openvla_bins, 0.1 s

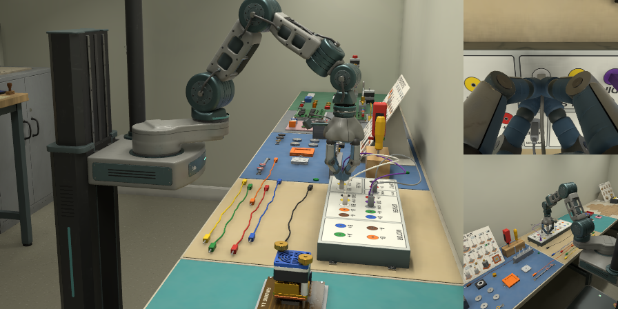R 299 52 1598, 1 97 24, 84 -13 53, 0, tips 0 -8 156, 9 0 157, 0 11 158, -9 0 158. Base. Camera 525, 1 -97 -24

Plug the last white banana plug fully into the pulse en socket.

128 130 129 128 128 128 0 128 128 128 128 128 128 128 128 128 128 128 129 128 128 128
